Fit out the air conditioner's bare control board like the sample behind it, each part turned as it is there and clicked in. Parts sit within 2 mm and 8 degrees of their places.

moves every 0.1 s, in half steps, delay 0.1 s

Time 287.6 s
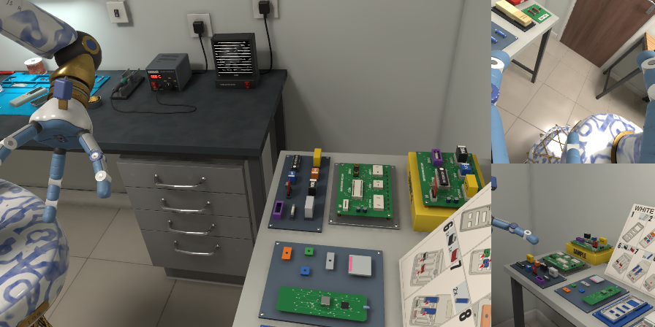C536 R424589363497542409400505506142t500418647i571541647m429541647e377507386

hold
B502502503
B508506510
B517511521
B525517531
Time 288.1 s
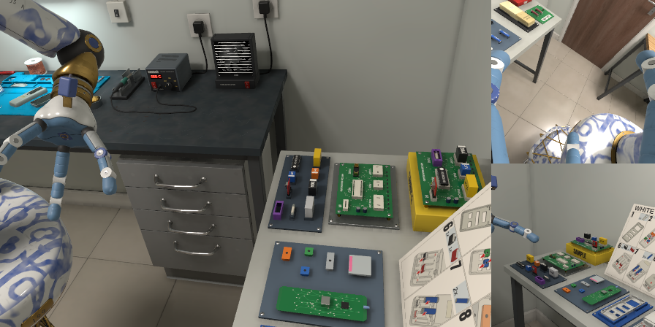C536 R426589365499542409400505504142t500418647i571541647m429541647e379507386

B531523540
B536527547
B540530552
B543532555
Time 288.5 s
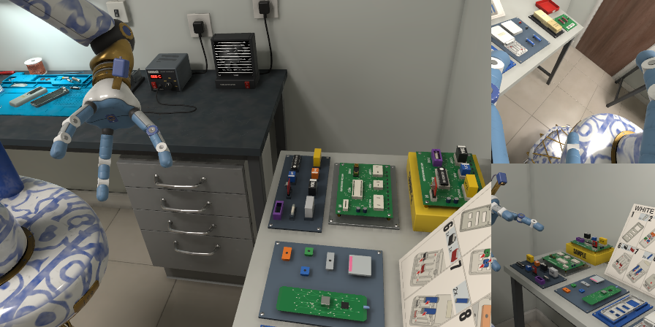C536 R445589377510542410401505491142t500418647i571541647m429541647e394507391

B545533557
B544533557
B542532555
B538529549
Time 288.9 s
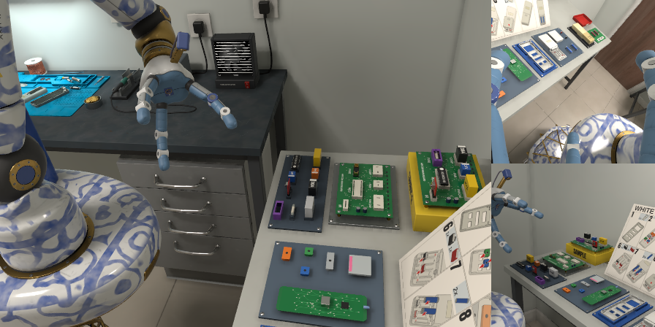C536 R469589396526542413404505474142t500418647i571541647m429541647e415507402

B534524543
B528520535
B521515526
B512509516
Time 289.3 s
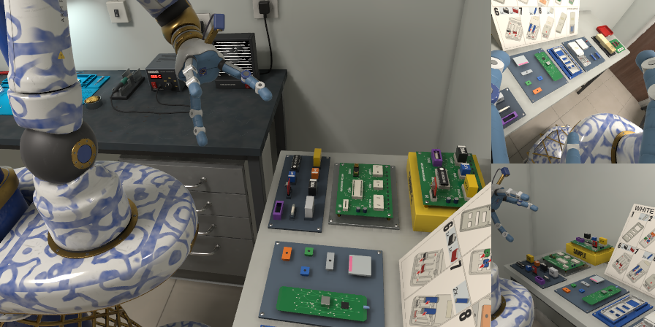C536 R483589413536542417407505462142t500418647i571541647m429541647e430507412

hold
hold
hold
hold
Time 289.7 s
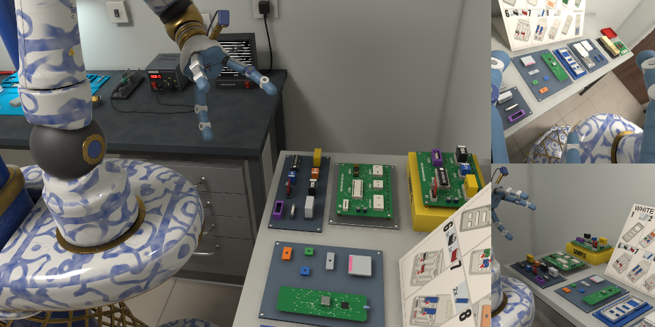C536 R484589415538542418408505461142t500418647i571541647m429541647e433507415

hold
hold
R517504504507494502500t500503500i497499500m503499500
R532508509512490505500t500509500i493496500m507496500
R543510512515486505500t500512500i490494500m510494500
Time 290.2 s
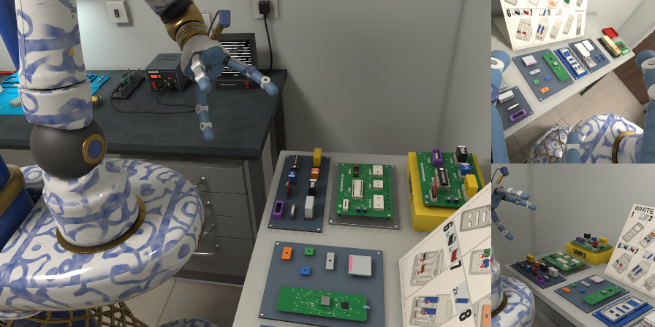C536 R486590416539544419409506459142t500419647i570540647m430540647e433507414

R546510515518482505500t500510500i491494500m509494500
R547510517521482505500t500507500i491495500m509495500
R547508517521482505500t500505500i491495500m509495500
R547508520521480505500t500505500i491495500m509495500
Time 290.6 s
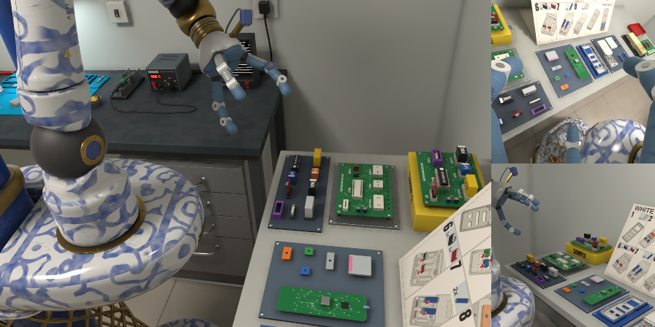C536 R496593419545556430414507450118t500432647i558533647m442533647e433506411

R546506521522478507500t500506500i492495500m508495500
R547504522524478506500t500507500i497498500m503498500
R545502524524478506500t500508500i497498500m503498500
R544500525524476506500t500501500i494497500m506497500
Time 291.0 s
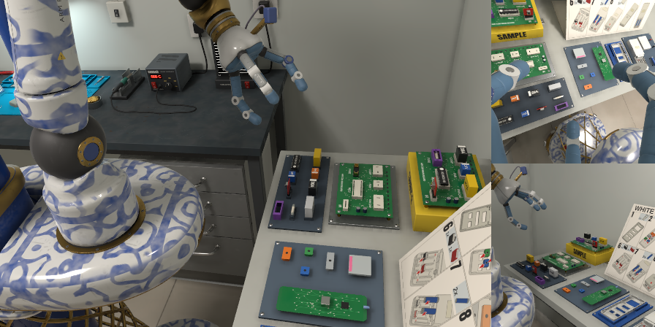C536 R506595424551568447421512440099t500440647i549528647m451528647e432505406

R541498525524476506500t500513500i477487497m523487497
R537496526525476504500t500501500i500500499m500500499
R534494526525476504500t500501499
R529490523522478504500i511506501m489506501
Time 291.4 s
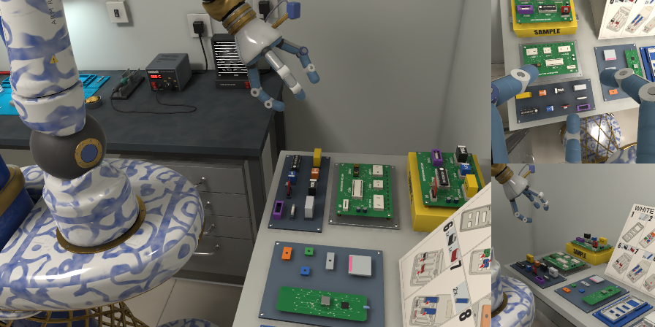C536 R515595430555578469432520430073t500449647i536521646m464521646e430505401

R523490517518482502500
R514494509511488501500i502501500m498501500
hold
hold
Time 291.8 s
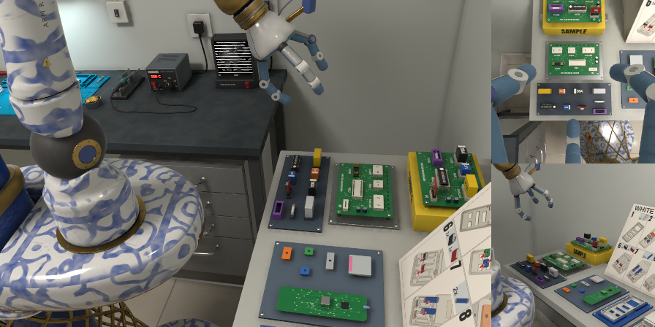C536 R520594435556582487441528424091t500446646i546527647m454527647e429504398

hold
hold
R497500508503512506500t500506500i495497500m505497500
R496500517504524513500t500512500i490494500m510494500
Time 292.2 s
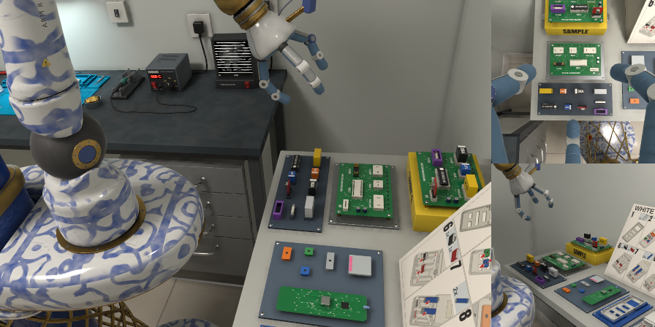C536 R520594435555582487440529425092t500446646i547527647m453527647e429504398

R496504528506534519500t500512500i489494500m511494500
R494510532509542522500t500512500i490494500m510494500
R493518534513544523500t500511500i490494500m510494500
R494524532516544524500t500511500i490494500m510494500
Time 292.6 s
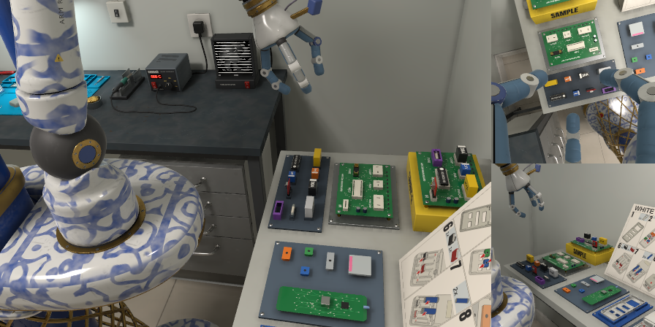C536 R518595441538590479419522446063t500462646i535520647m465520647e435506406

R493532531517546522500t500512500i489494500m511494500
R493540531517546519500t500510500i490494500m510494500
R494552529519544518500t500509497i488493496m512493496
R493562528520542517500t500501500i499499500m501499500e535522533
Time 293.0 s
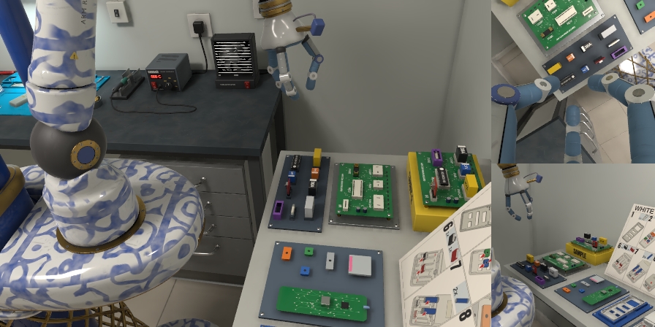C536 R516603448516597482403513480035t500476646i522513647m478513647e445510415

R493568525519538512500t500502500i496498499m504498499
R493572522516532509500t500513495i483491492m517491492
R495576515515528508500t500500501i500500501m500500501
R497576511512522505500
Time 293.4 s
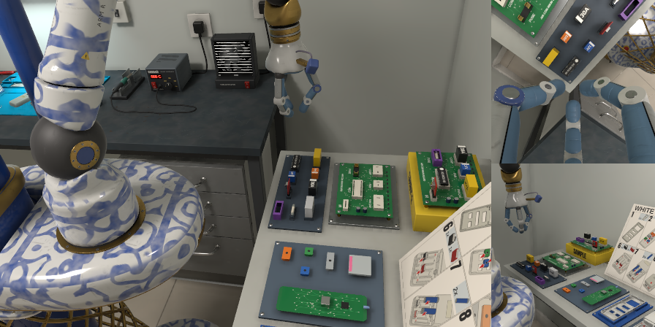C536 R514619454504600492400504509011t500485643i511506642m489506642e452514421

R497576511511516503500
R497576508508512503500
R500578506506510500500e530528524
R498576504504506499500e528530526
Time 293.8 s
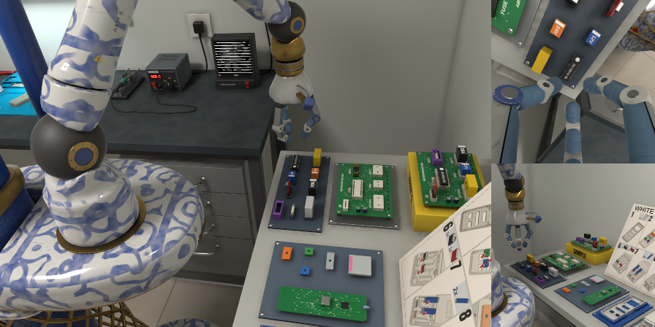C536 R514636456500600498402500521028t500477647i519511646m481511646e460520425

R499566501503504500500e527528521
R499552499
R500528500
R499508501
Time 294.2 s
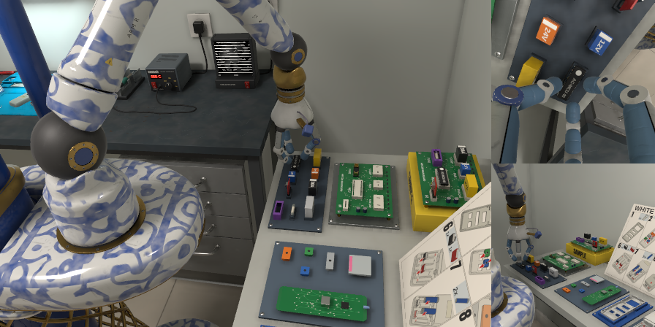C536 R513650456500600499403500523029t500477647i519511646m481511646e466526430

hold
hold
R497504500
R497510500
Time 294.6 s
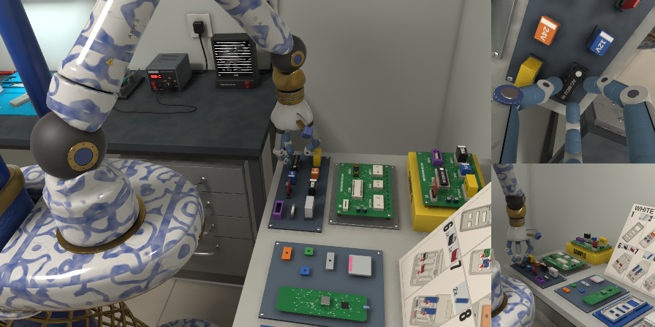C536 R513650456500600500403500523029t500477647i519511646m481511646e466527430

R497514500
R500512500
R500508500
R500504500
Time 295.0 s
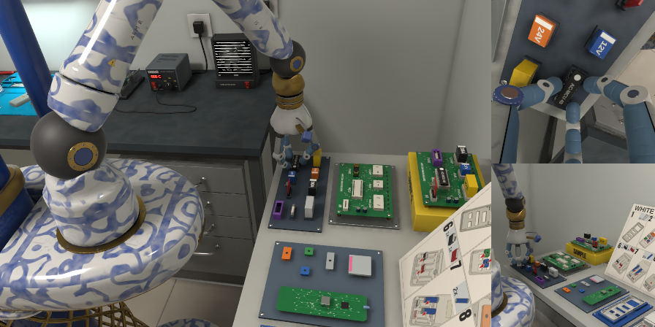C536 R513653456500600500403500523029t500477647i519511646m481511647e467528431

hold
Rt500503500i498499500m502499500
R500500500t500502499i498499499m502499499
Rt500504498i495498498m505498498
Ri496498498m504498498
Rt500503499i497498499
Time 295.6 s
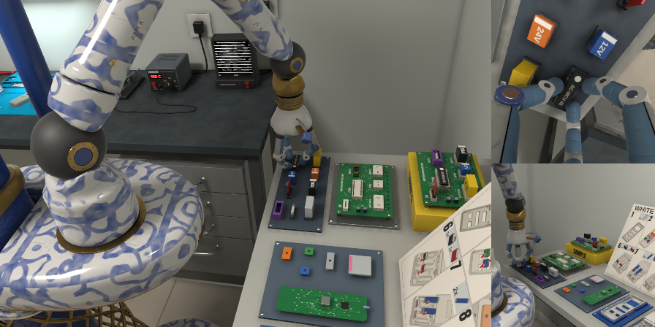C536 R513653457500600500403500523024t500479646i517510645m483510646e467528431

hold
Rm501498500
hold
hold
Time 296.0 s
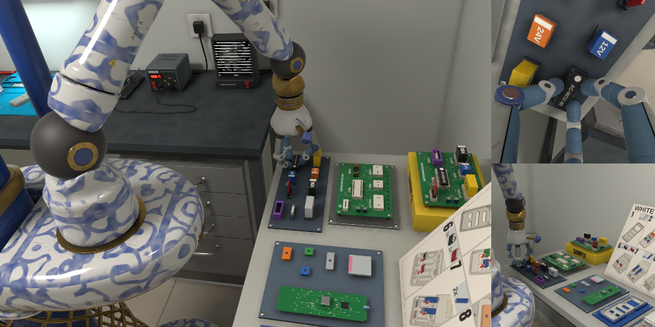C536 R513653457500600500403500523022t500479646i515510645m484510645e467528431

R500496500
R500492500
R501478499501502499500
R503466495501510499500
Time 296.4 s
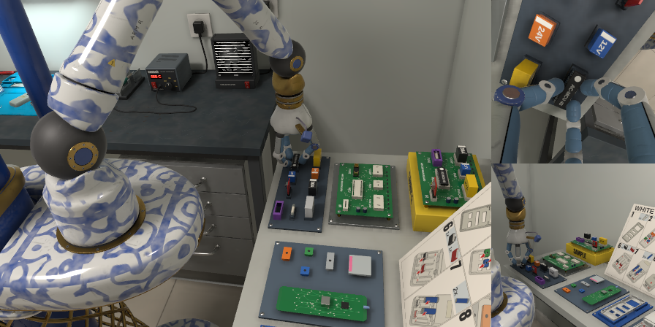C536 R513652457500600500403500524022t500480646i515510645m484510646e467528431

R511468488500532500500
R519476483500554503500
R525484477500566503500e495500507
R527490473500572500500t500503499i500498500m501498499e497502511
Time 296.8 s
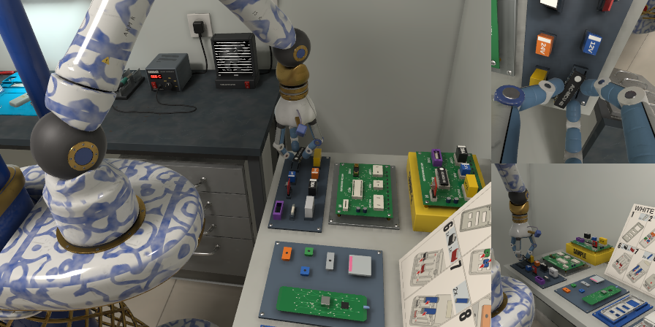C536 R516646454500600500414500551022t500480646i515510645m484510646e465525429

R527492473500574500500e500504508
R527494473500574500500e501506507
R527496473500574500500e502508509
R525496474500572500500e504510510
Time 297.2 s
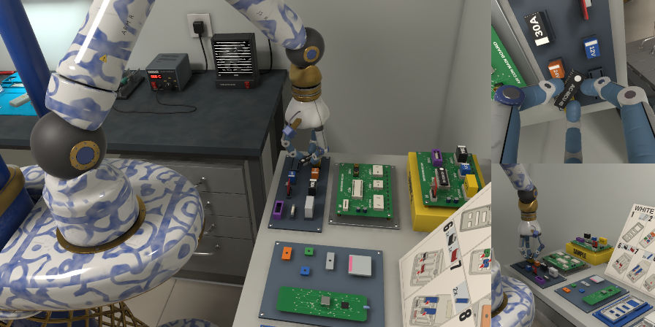C536 R522644448500600500454500589022t500480646i516509646m484510645e465526431

R525496474500572500500e505510512
R527498473500572500500e508512512
R527498473500572500500e508514512
R527500473500574500500e508516512
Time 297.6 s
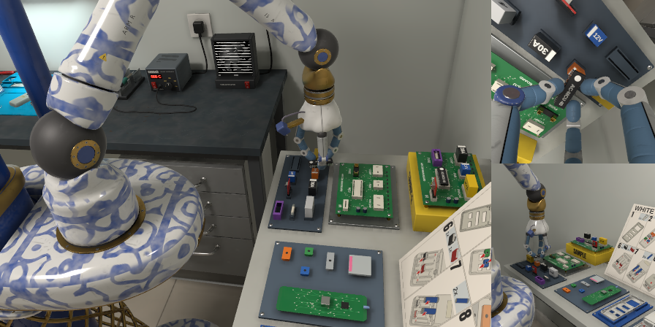C536 R527643442500600500508500600022t500480646i516509646m484509645e466528433

R525500474500574500500e511516512
R525500474500574500500e511518512
R527500473500574500500e512518513
R526502472500572500500e514520512
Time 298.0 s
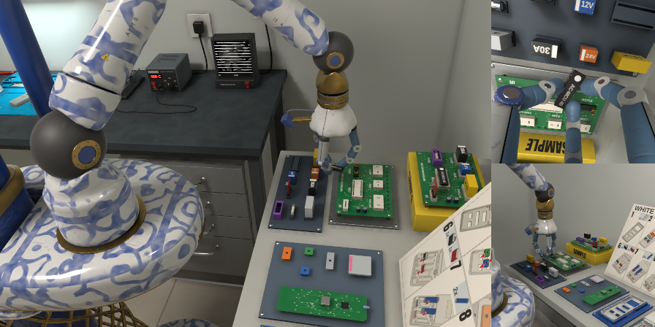C536 R533643436500600500561500580022t500480646i516509646m484510645e468531436

R527502473500572500500e515522511
R525502474500574500500e515524511
R525502474501574499500e515524511
R525506474501572499500
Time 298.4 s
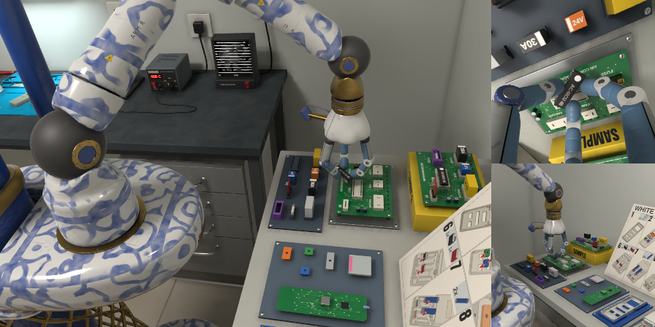C536 R539644431500600500594500535022t500480646i516509646m484510645e471536438

R525508474500570500500m500498500
R524510476500564500500
R517514482500546500500
R509516489500528500500
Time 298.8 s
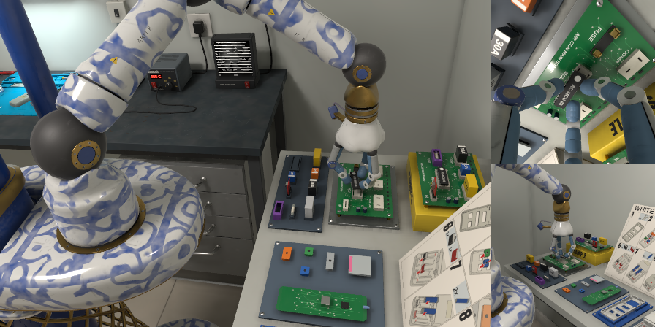C536 R544646426500600500599500486022t500480646i516509646m484510646e475542440

R504512496501514499500
hold
hold
hold
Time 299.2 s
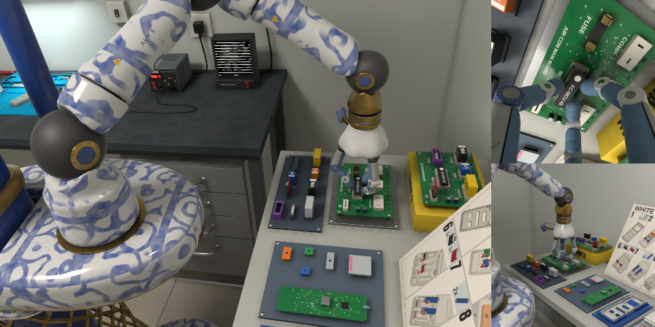C536 R545648425500600501597500476022t500480646i516509646m484509646e477544440

R498498504493498495500
R498498507489498491500
R497502505
R499504501
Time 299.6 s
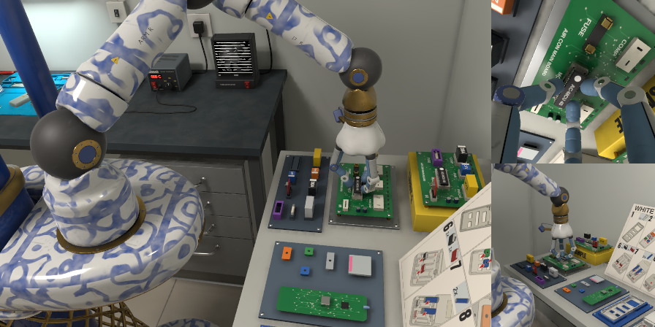C536 R545648426504600496597495478022t500480646i516509646m484509646e474544442

hold
R500502503
hold
R500500503
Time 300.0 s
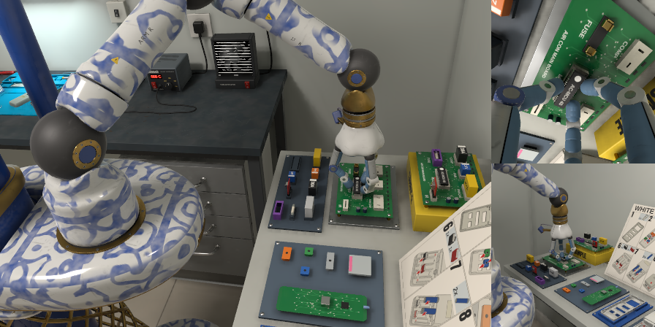C536 R545649426504600496597495477022t500480646i516509646m484509646e474544443

hold
R500500500
Rt500501500i500499500m500499500
Rt500499500i501500500m499500500
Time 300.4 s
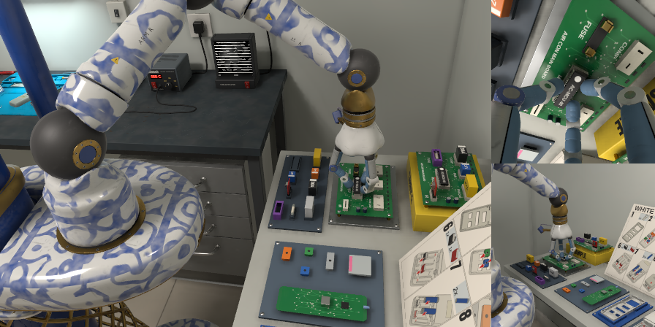C536 R545649426504600496597495477022t500480646i515509646m484509646e474544443

Rt500498500i502501500m499501500
Rm499501500
hold
hold
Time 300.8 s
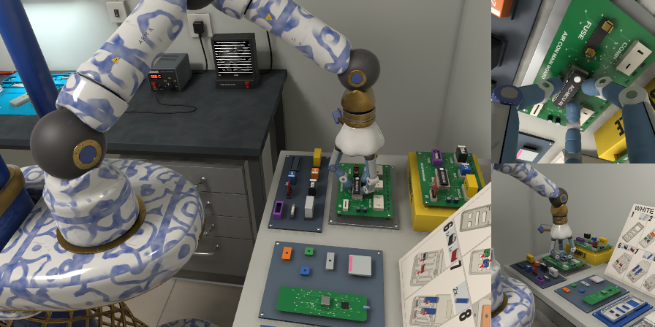C536 R545649426504600496597495477026t500478646i517510645m483510646e474544443

Ri502501500m498501500
Ri502501500
Ri502501501
hold
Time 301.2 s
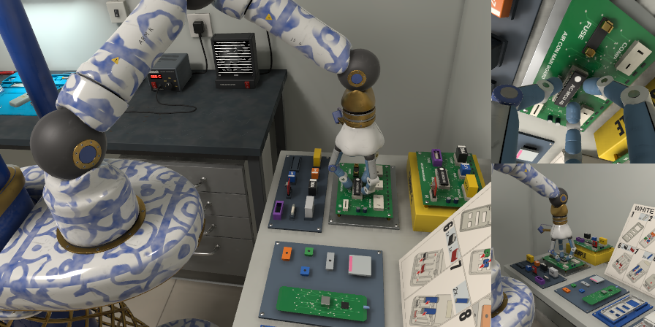C536 R545649426504600496597495477028t500478646i519511646m481511646e474544443

R500498500t500499501i501500501m499500501
R501490499504500504500i501500500
R499484499508500509500t500499500
R487488501507500507500e500492494
R479494503e488490505
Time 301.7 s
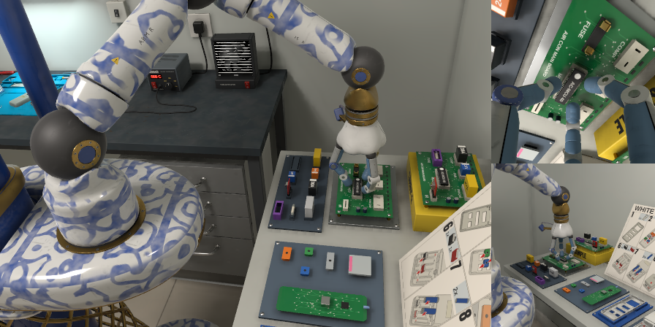C536 R545647426501600499597499477030t500477647i520512646m480512647e475544441

R481502503
R494506500
R500510500
R500510500m500501500
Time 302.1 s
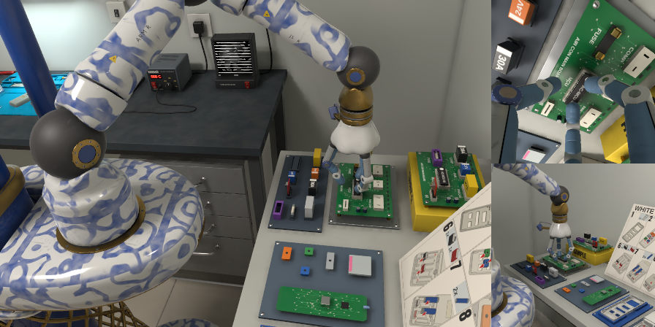C536 R542647426500600500597500477031t500476646i520512646m480511647e474542442

R497514500
R499518501
R499520501m499502501
R499524501i500501501
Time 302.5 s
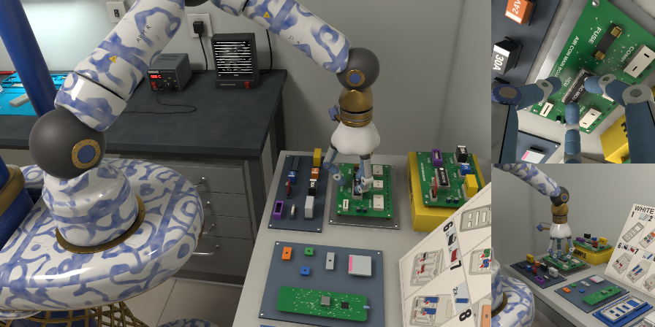C536 R542647426501600500597499477030t500476646i521511646m480511646e474543442

Ri500501502m499503502
hold
Rm499504503
Ri500502503
R497520500
R497510500m499505503
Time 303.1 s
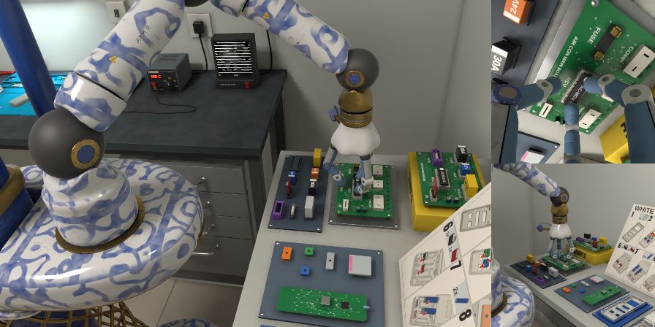C536 R542648426501600500597499477030t500476646i520511646m480510645e474543442

R496496501i500502503m499505503
R497484505m499505503
R495472512t500502500i499499500m502500500
R483468534m503497498
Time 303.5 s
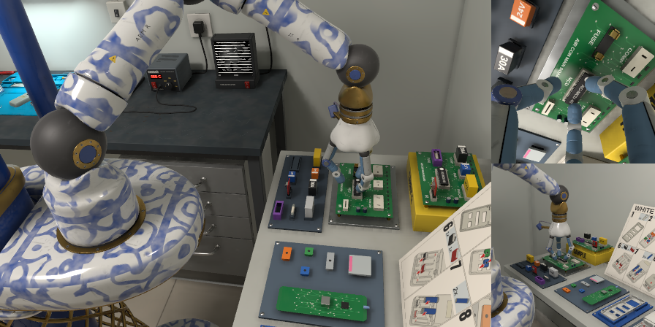C536 R541645427500600500597500477033t500476646i520513649m479515649e473542442

R471472558i499498498m502496498
R465480577e454492533
R461490586e453500537
R462502583
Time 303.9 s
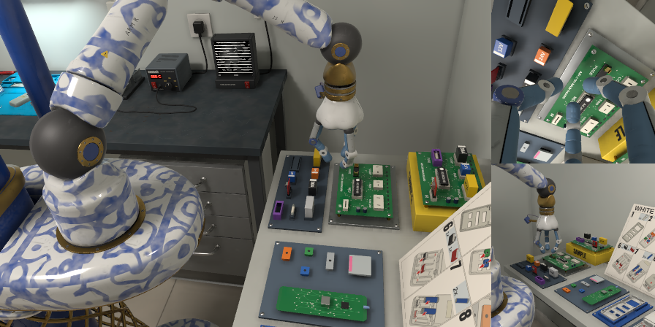C536 R535640441500600500597500477028t500478646i519511647m481511647e465538446

R466512573
R476520554
R486520532
R494512511
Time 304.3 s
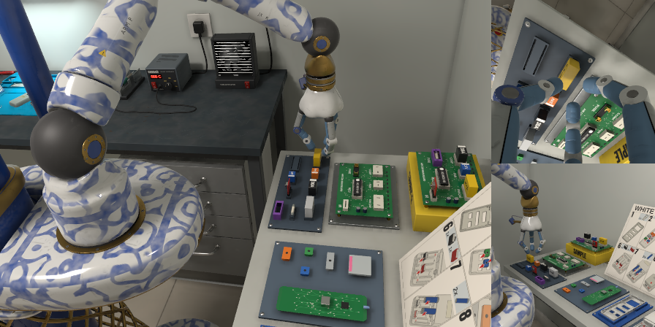C536 R529643455500600499597500477028t500478646i519511647m481511647e458540452

R497504503
hold
R500500500
R501502499
R500510497
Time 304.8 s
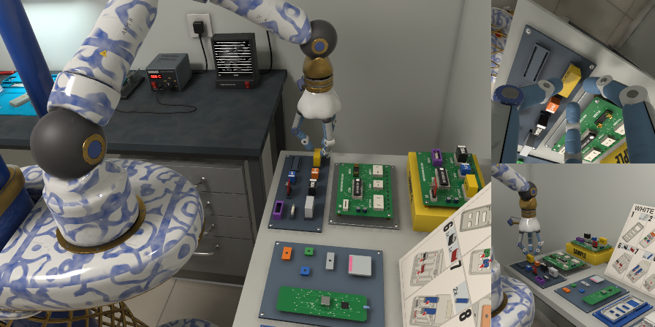C536 R528644456500600500597500477028t500478646i519511647m481511647e458540453

R499518499
R500520500
R500518500
R500512500
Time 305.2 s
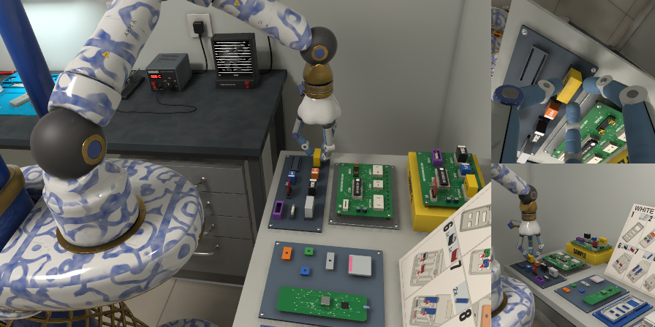C536 R528648456500600500597500477028t500478646i519511647m481511647e459542453

R500508500
hold
hold
R499500499t500502500i498499500m502499500
Rt500504500i496498500m504497500
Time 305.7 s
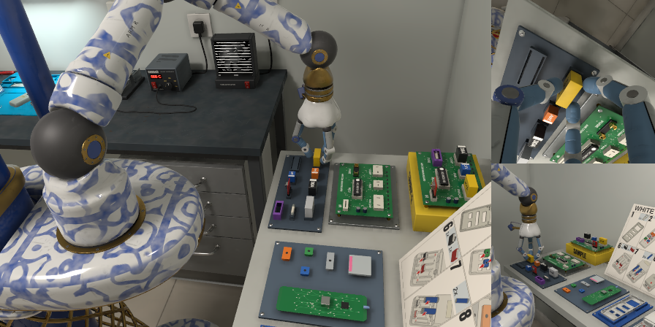C536 R528649456500600500597500477028t500478646i519511647m481511647e460543453

Rt500504500i496498500m504497500
Rt500502500i496498500m505497500
Rt500502499i497498498m503498498
Rt500508497i491494495m509495495
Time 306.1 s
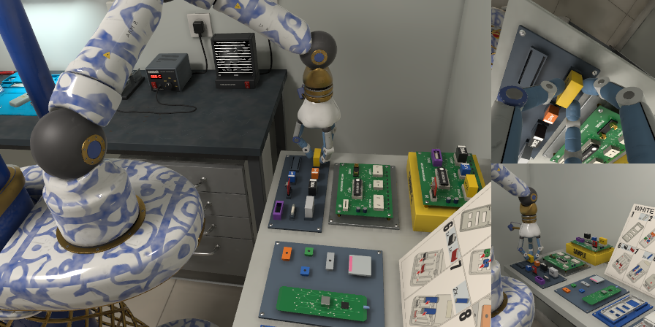C536 R528649455500600500597500477022t500481647i516510647m484509647e460543453

Rt500513493i486491491m514491491
Rt500514493i485490491m516490491
R501500499t500514493i487491492
hold
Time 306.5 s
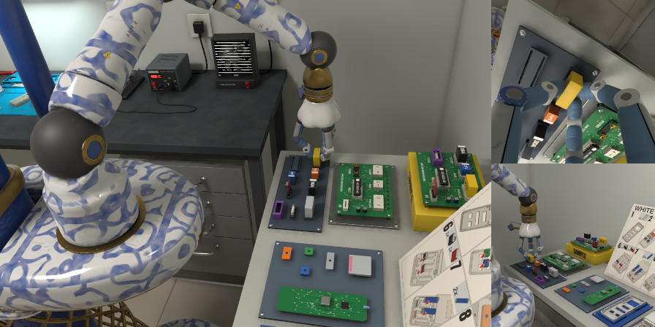C536 R528649456500600500597500477012t500482646i509508644m491508644e460543453

Rt500514494
hold
hold
R503482497t500520490i484487488m516487488
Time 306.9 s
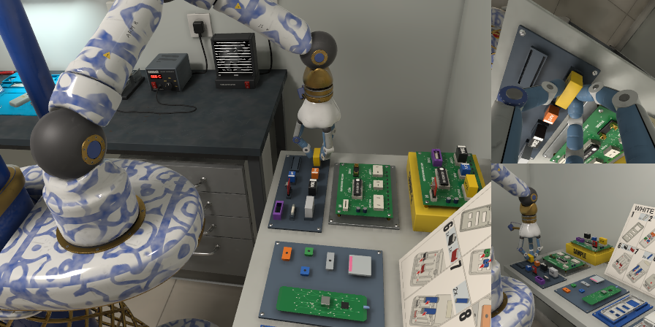C536 R528649455500600500597500477010t500482646i507508643m493508643e460543453

R508468490t500523487i481486485m518486484
R523468463501500501500t500524487i481485485m519485484e511490485
R539478433
R551488414500502503500
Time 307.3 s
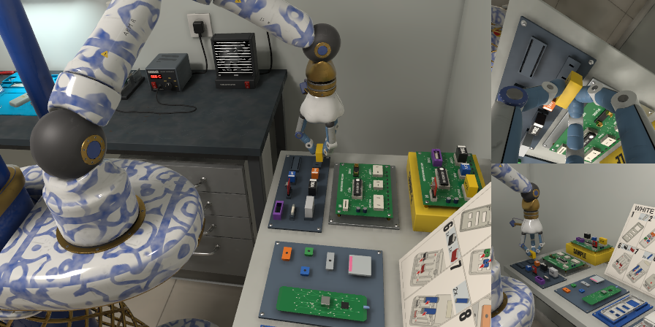C536 R530644452500600500597500477008t500482646i506507642m494507643e461541451

R555492408500500503500
R556496407
R555498405500500503500
R552498411e555522459
